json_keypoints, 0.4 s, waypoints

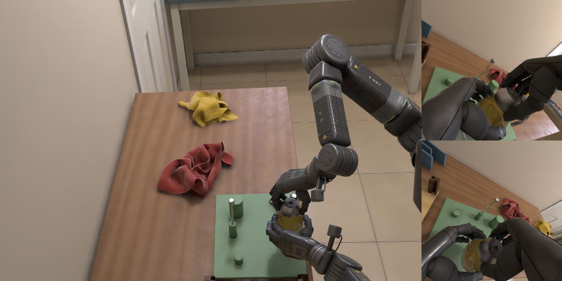R 437 -136 140, 0 0 -100, 83 -56 0, 44, tips 14 17 124, 21 76 125, 4 75 125, -12 68 122, -27 85 110. L 438 -126 106, -20 -95 -25, -98 20 0, 65, tips 16 -8 125, 21 -85 125, 4 -92 125, -13 -88 122, -27 -84 109. Camera 711 711 1164, -7 -75 -66, -98 16 -8
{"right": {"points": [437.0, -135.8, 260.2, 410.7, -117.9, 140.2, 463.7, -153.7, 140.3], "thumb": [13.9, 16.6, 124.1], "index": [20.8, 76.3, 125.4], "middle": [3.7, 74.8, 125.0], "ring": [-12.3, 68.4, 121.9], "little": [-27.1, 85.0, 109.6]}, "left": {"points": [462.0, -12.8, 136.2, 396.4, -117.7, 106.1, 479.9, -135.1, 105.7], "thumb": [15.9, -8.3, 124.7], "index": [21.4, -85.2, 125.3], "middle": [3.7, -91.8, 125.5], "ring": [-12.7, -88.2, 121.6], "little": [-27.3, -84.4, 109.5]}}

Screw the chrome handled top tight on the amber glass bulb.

{"right": {"points": [438.2, -134.4, 260.1, 432.0, -110.4, 140.1, 444.0, -158.0, 140.0], "thumb": [17.5, 51.3, 114.2], "index": [20.3, 55.0, 120.4], "middle": [5.5, 60.8, 121.2], "ring": [-12.3, 68.8, 121.9]}, "left": {"points": [461.9, -12.7, 136.0, 403.7, -119.2, 105.8, 472.6, -133.5, 105.4], "thumb": [17.7, -43.5, 117.9], "index": [20.4, -64.0, 122.5], "middle": [3.9, -79.6, 124.4], "ring": [-11.8, -84.0, 121.6], "little": [-27.3, -84.4, 109.4]}}
